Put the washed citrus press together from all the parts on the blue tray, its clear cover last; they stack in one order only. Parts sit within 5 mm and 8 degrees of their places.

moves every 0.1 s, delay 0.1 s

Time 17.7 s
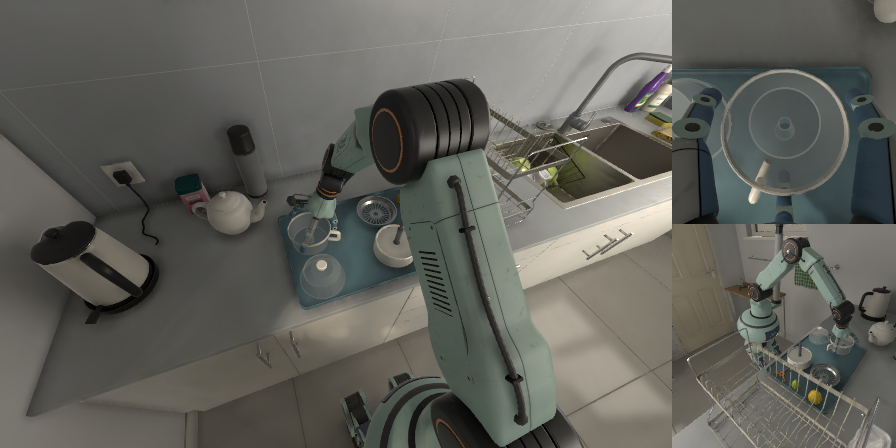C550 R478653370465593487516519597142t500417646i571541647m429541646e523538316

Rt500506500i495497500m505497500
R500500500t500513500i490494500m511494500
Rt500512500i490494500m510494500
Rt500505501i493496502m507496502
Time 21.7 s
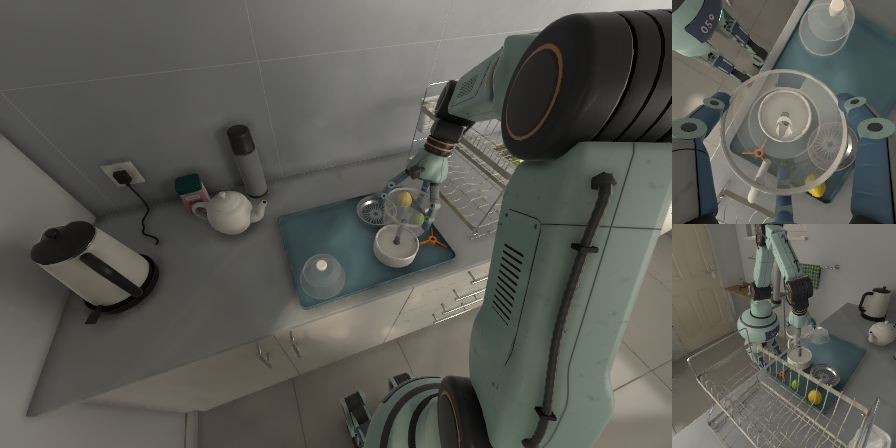C550 R546619361476593472465518592126t500428648i561535648m438535648e549521301

R500517501
R500517500
R500519500
R500521500
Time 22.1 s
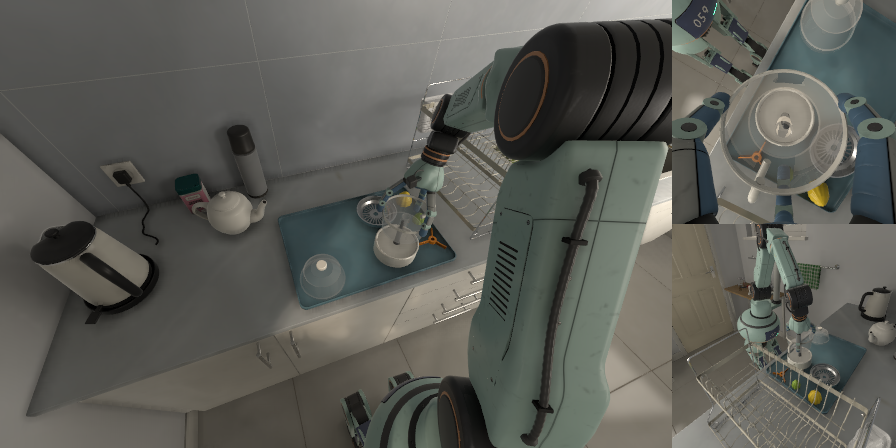C550 R546625361476593472465519592126t500428648i561535648m438535648e549523303

R500525500
R500525500i465476500m536475500
R500521500
R500516500
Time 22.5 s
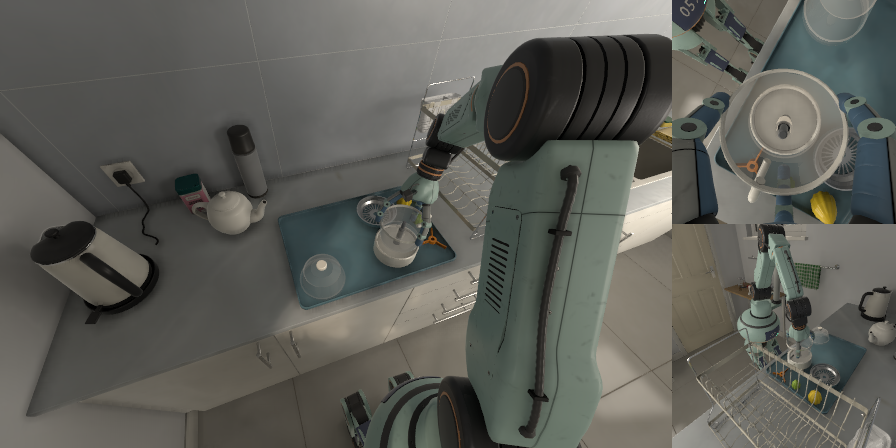C550 R546636361476593472465519592126t500427648i561535648m439535648e550526308

R500512500
R500508500
hold
hold
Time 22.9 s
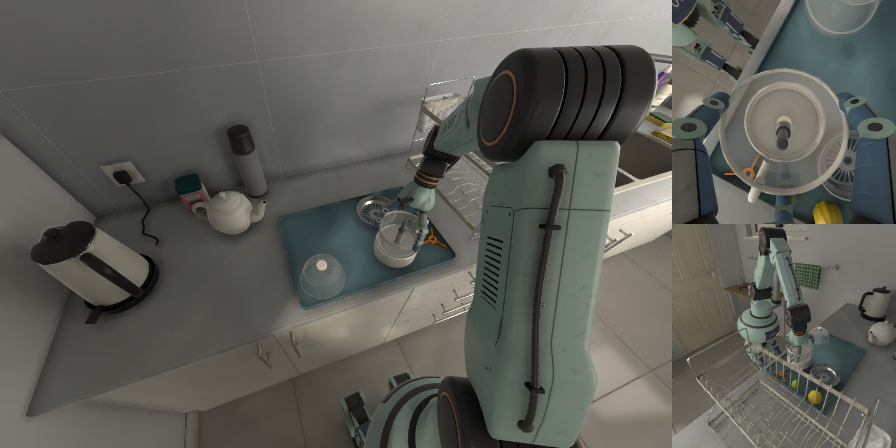C550 R546641361476593472465519592126t500427648i561535648m439535648e550529310

R501500500
hold
Rt499522503i473481502m526481502
Rt500508502i491494502m509494502
Rt500499500i501501500m499501500
Rt500497500i502502500m497502500
Rt500496500i503502501m496502501
Rt500492499i506503500m494503499
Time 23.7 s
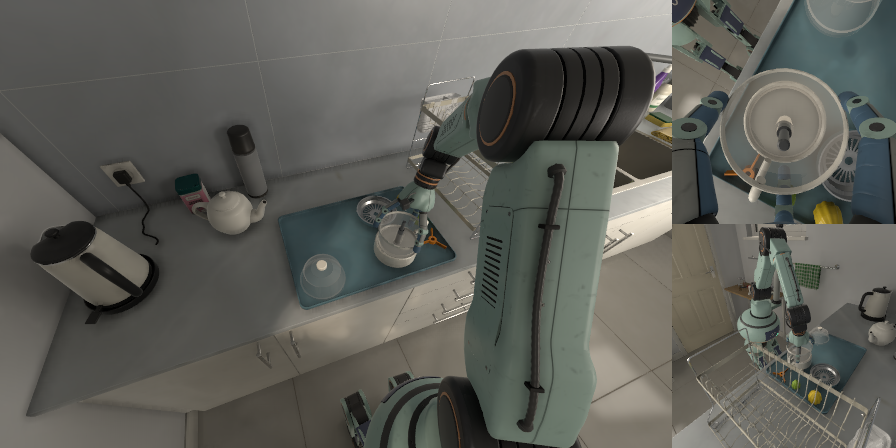C550 R546642361476593472465518592135t500423648i565537648m435537649e550529311

Rt500494499i506504499m495503499
Rt500497499m496502498
R500499500
R501491501
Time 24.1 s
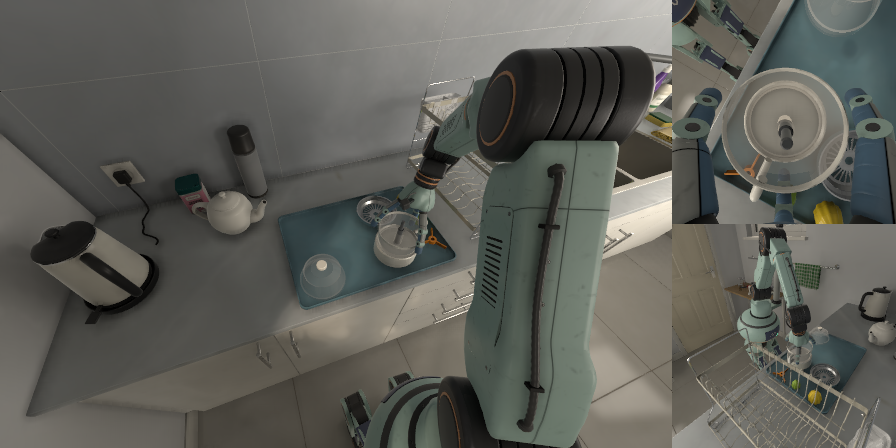C550 R546642361476593472465518592142t500418647i571541647m430540647e550529310

R502480503m499501500
R502468505501500500500
R501461508503500499500
R498465510511500497500
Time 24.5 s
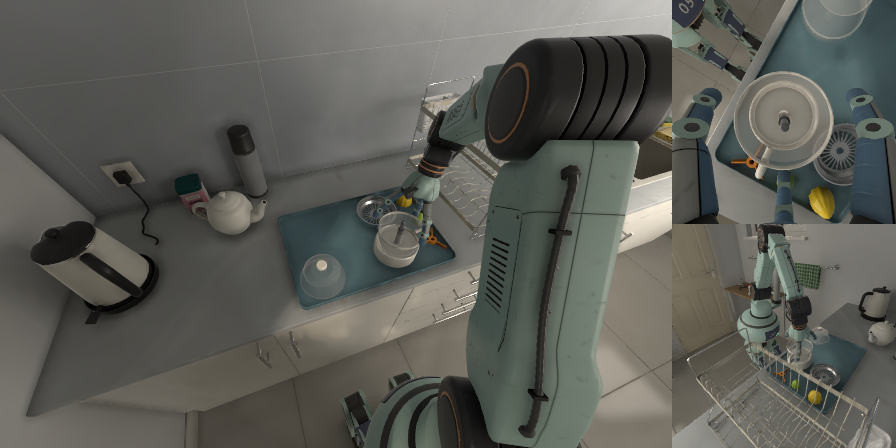C550 R547631363476593473465517592142t500418646i571541647m429541647e550526307

R495474510520500494500
R494481510524500493500
R494484512525499493500
R494487515525499493500
